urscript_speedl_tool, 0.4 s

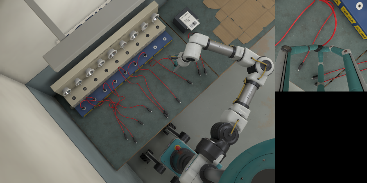R 232 1439 429, -12 99 8, 54 0 84, 4, tips 0 -17 197, 1 3 199, -5 2 200. Base. Camera 1525, 0 98 18, 100 0 0

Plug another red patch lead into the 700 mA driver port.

speedl(in_tool([0.208, 0.089, 0.015, 0.00, 1.05, 0.00]), a=5)
rq_move(143)
set_thumb([0.000, 0.031, -0.021])
set_index([-0.031, -0.018, -0.040])
set_middle([0.032, -0.019, -0.039])
set_base([0.000, 0.000, 0.000])
